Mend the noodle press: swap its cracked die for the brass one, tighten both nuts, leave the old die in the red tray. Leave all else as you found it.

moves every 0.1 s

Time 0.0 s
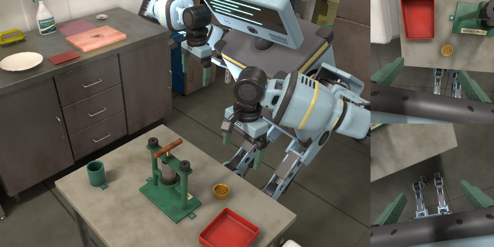C537 R508649516500600500442500581110e467610580 L537657424500600500443500582110e609619405

hold
R500497500e495510493 L500497500e496508497
R501489500e490522482 L500489501e490518493
R501482500e490525475 L500481501e485521493
R500477500500500501500e494520474 L500476500e483516495
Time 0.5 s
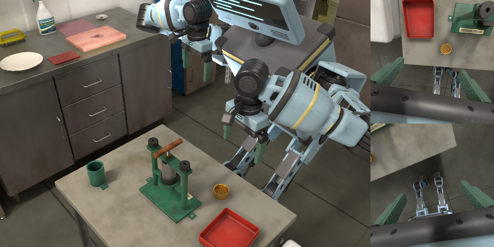C537 R508643516500600499442501581110e464617574 L537650424499600500443500582110e605624403

R500478500e498511479 L500478500e486507498
R500482500e500501488 L500483500e493497500
R500488500e501492497 L500488500e500489501
R499495499500500499500e501492501 L499495500e502490501
hold
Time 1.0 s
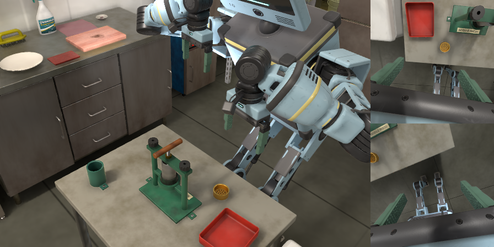C537 R508636516500600499442501581110e464617569 L537644424500600500443500582110e602623403

hold
hold
hold
B501500501
B507504510
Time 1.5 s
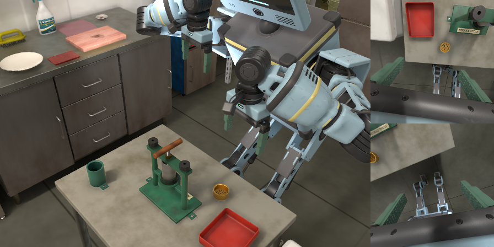C537 R508636516500600499442501581110e464617569 L537644424500600500442500582110e602623403

B518512526
R499500497501500500500 B529520541
B533523546
B528519539
R501500502 B516510522
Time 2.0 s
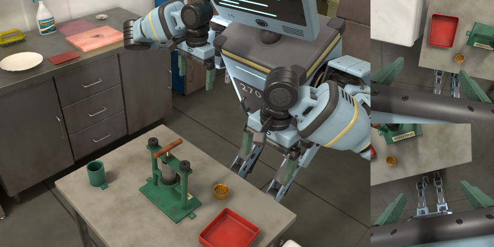C537 R507636488500600500432500573110e457617536 L548645401500600500432500574110e616623390

hold
hold
hold
hold
hold
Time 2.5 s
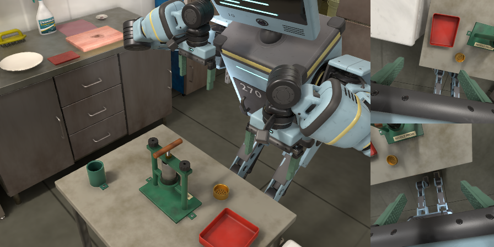C537 R507636488500600500431500572110e456617534 L549644401500600500432500573110e617623390

hold
hold
R497502497500512500460e500485511 L492504505500506500460e495497500
R494504493500525500460e501470521 L483510509500514500460e489493502
R491506490500539500460e502471520 L471517516500524500460e480488503
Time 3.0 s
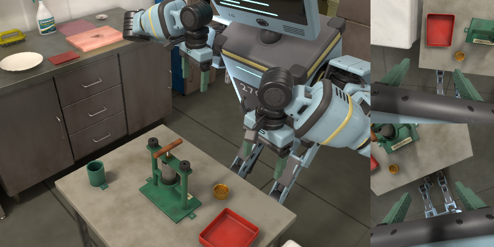C537 R506637486500600500451500587083e456611538 L544647403500600500443500582082e614622390

R489507487500548500460e503482511 L463521521500531500460e472486504
R488509485499552500471e502490505 L461523522500532500473e467494506
R487509485499553501500e502493503 L464521520500529500500e466503505
R488508486500553501500e503492501 L473515515500521500500e474505504
R489508486500553500500e503493500 L484509510500513500500
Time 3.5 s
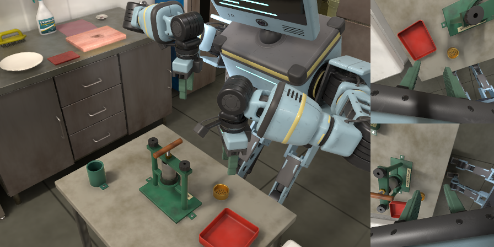C537 R499642478500600501545499590046e458604541 L526657413501600500488500599047e598620392

R489508485499553500500e503493500 L493503504500506501500
R489509485499553501500e503494498
R488508486500553501500e504493497
R488508486500554500500e504493497 L500500500500500500500
R488509486499554500500e504494497
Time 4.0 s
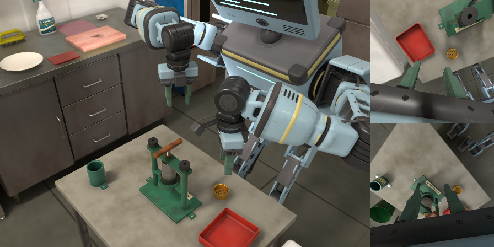C537 R493647470500600500599499511046e460601540 L525657414500600500492500600047e597620393

R488508485499553501500e505494495 L500500500
R489509485500553501500e505495493
R489508485500553500500e506493493
R488508486500553500500
R488509486500553501500
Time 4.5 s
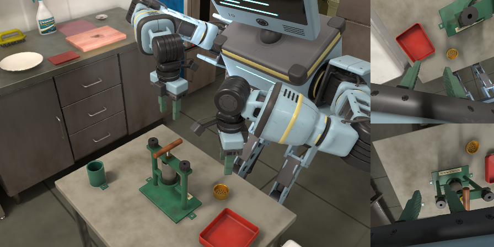C537 R487651462501600501564500423046e463598536 L525657414500600500492500600047e597620393

R489509486500553501500
R489508486499553501500
R488508485499553501500
R488508485500554500500e509494489
R489509485500554500500
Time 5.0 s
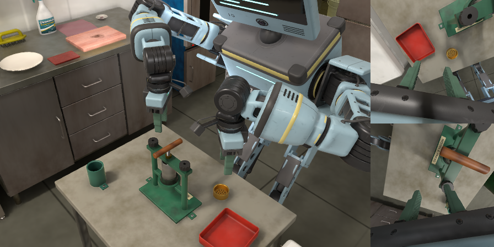C537 R481656454500600500470500405046e466595531 L525657414500600500492500600047e597620393

R489508486500553501500
R488508487500551501500
R489507487499548501500
R492506490499538500500
R495504493500525500500
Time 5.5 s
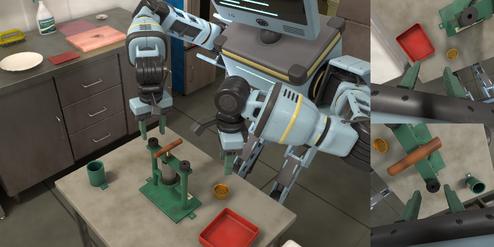C537 R475660448500600500409500458046e470595525 L525657414500600500492500600047e597620393

R497502497500512500500
hold
hold
R500500500500500500500
hold
R500501500
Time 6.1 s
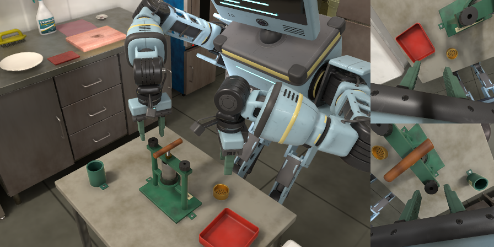C537 R475660447500600500407500464046e471595524 L525657414500600500492500600047e597620393

R501508500
R501515500
R501517500
R501515500
R501509501
